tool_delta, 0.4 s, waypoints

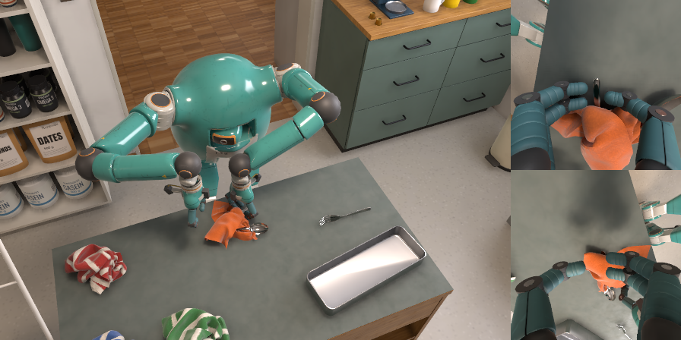R -184 1126 794, 0 100 1, 11 -1 99, 26, tips 0 -22 130, 12 21 131, -12 21 130. L -51 1239 891, 0 100 0, 68 0 -73, 21, tips 0 20 129, 12 -19 131, -12 -19 131. Base. Camera 2101, -1 76 66, 100 1 0

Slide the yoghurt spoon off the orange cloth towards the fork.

R500500500500500500499t500500500i500500500m500501501 L501501504500500500501t500500501i500500500m500500500 B500500500
